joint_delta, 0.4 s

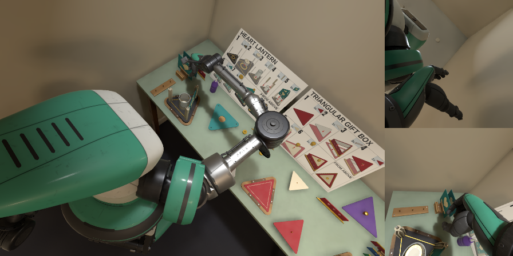R joints 117 46 -113 96 90 -41 38, 593 -108 179, -4 21 -98, 95 32 3, 11, tips 15 28 124, 16 65 125, 7 43 74, -10 41 66, -21 39 60. L joints -54 14 1 133 20 86 -73, 223 304 240, 53 65 54, 3 62 -78, 96, tips 15 12 123, 21 -106 124, 4 -106 125, -13 -107 122, -28 -104 102. Torso joints 235. Base. Camera -22 -181 945, 40 0 -92, 23 -97 10

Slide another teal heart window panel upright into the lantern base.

R514367456429327422899500t500500500i500500500m499500500r500500499l500500500 L502500500496500501501500t500500500 T501 B500500500
